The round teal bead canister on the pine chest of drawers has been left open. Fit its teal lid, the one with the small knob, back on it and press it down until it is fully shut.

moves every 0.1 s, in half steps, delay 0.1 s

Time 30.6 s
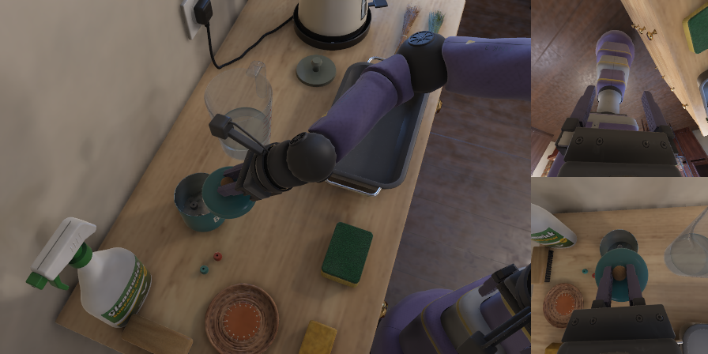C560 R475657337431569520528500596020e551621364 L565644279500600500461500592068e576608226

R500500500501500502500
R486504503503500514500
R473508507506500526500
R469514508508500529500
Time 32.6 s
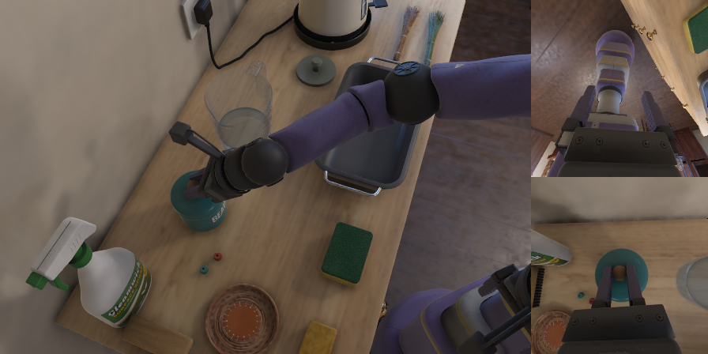C560 R460665341431570520527500596020e545623351 L565644279500600500461500592068e576608226

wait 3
R506496498
hold
R506496500
hold
hold
R506504498
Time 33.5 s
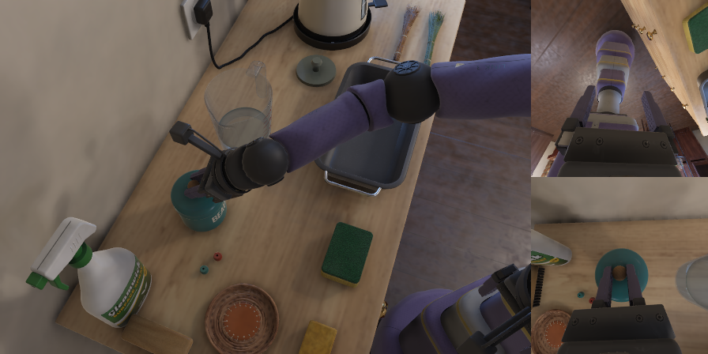C560 R460665341431569520527500596020e545623352 L565644279500600500461500592068e576608226

R506508498
R506510498
R506512500
R506514498
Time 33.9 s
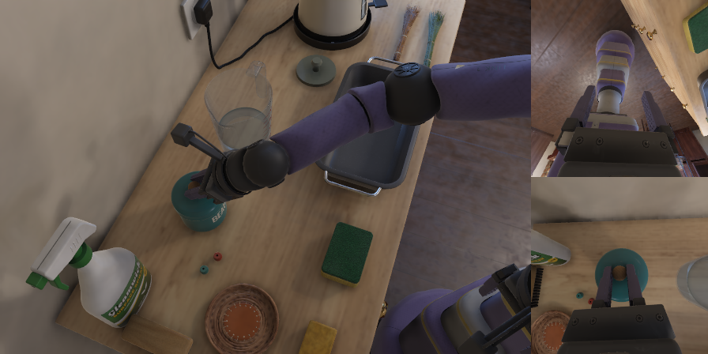C560 R460666341430569520527500596020e545623351 L565644279500600500461500592068e576608226

R506516498
hold
hold
R506510500
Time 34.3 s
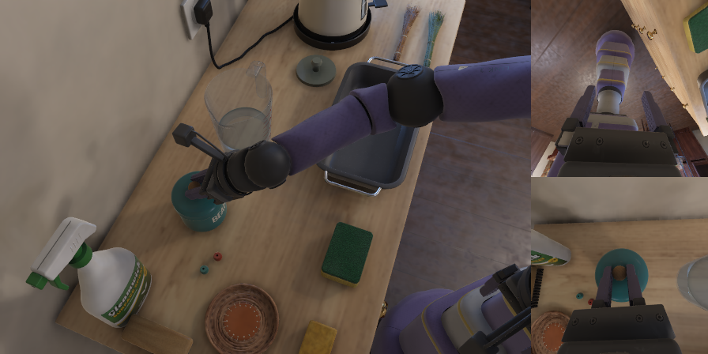C560 R460666341429568520527500596020e545623350 L565644279500600500461500592068e576608226

R504504500500500496520
hold
R504502499
hold
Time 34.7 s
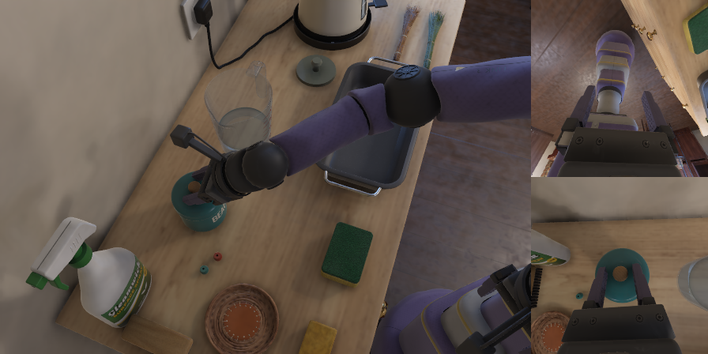C560 R460667340431569520527500596040e545623350 L564644279500600500461500592068e576608226

R509496501
R516480498
R527462493
R542442487
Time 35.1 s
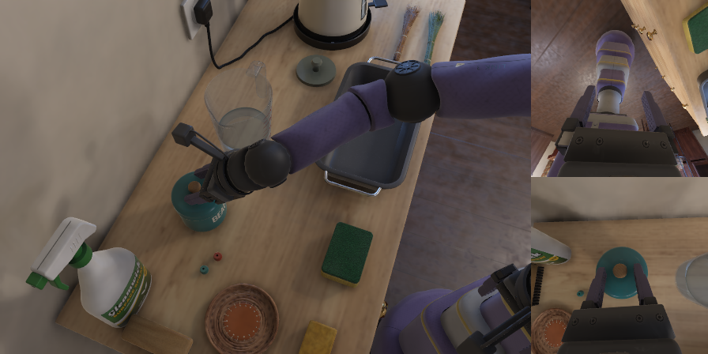C560 R462664340431569520527499596040e546623352 L565644279500600500461500592068e576608226

R554426485
R556420484
R552424485
R539440489
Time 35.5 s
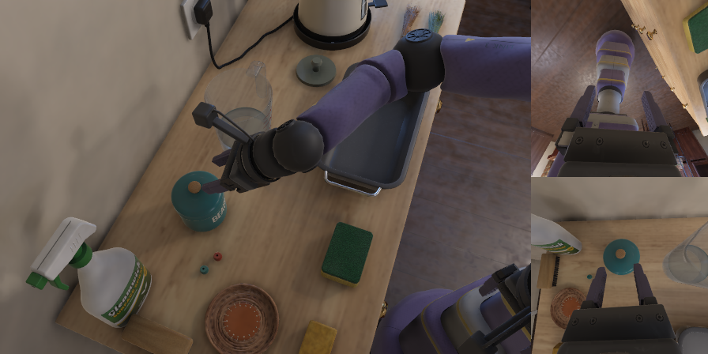C560 R472649337431569520527499596040e549619362 L565644279500600500461500592068e576608226

R525456492
R515476494
hold
hold
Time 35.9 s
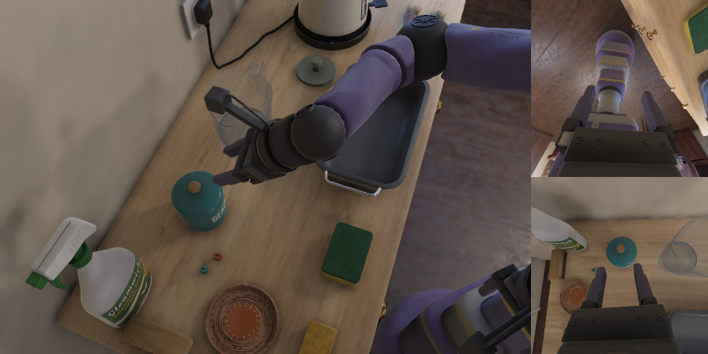C560 R477641336431569520527499596040e550616365 L565644279500600500461500592068e576608226

hold
hold
hold
R502498499
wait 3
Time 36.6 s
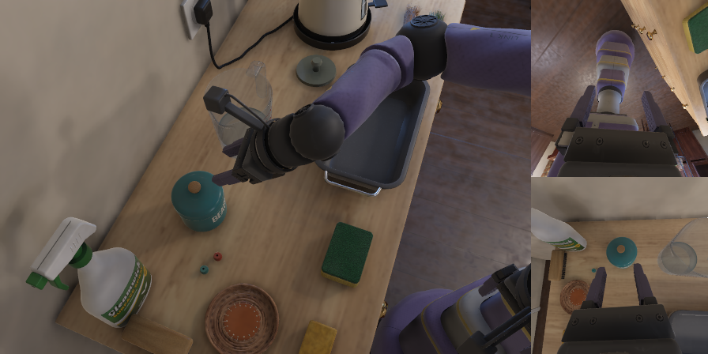C560 R476641336431569520527499596040e550616365 L565644279500600500461500592068e576608226

hold
hold
hold
hold
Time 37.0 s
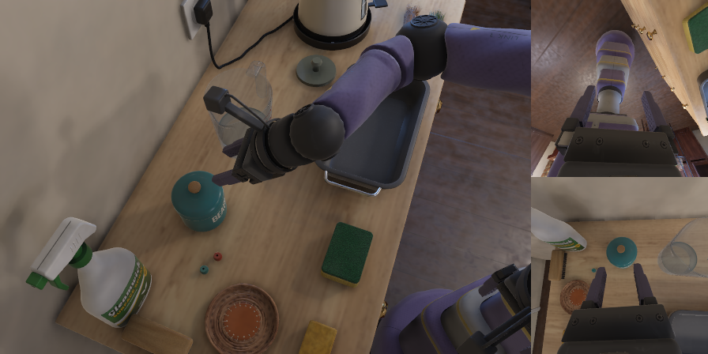C560 R476641336431569520527499596040e550616365 L565644279500600500461500592068e576608226

hold
hold
hold
hold
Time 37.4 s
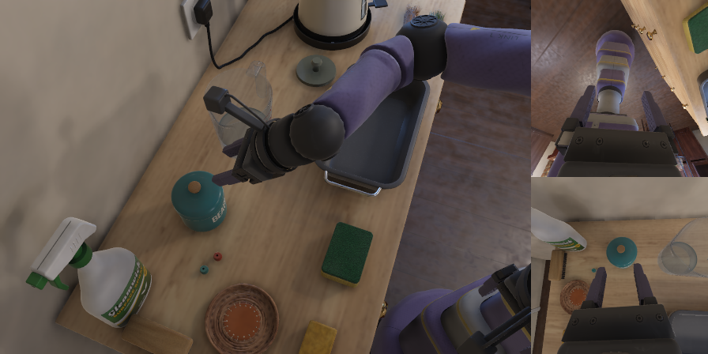C560 R476641336431569520527499596040e550616365 L565644279500600500461500592068e576608226

done
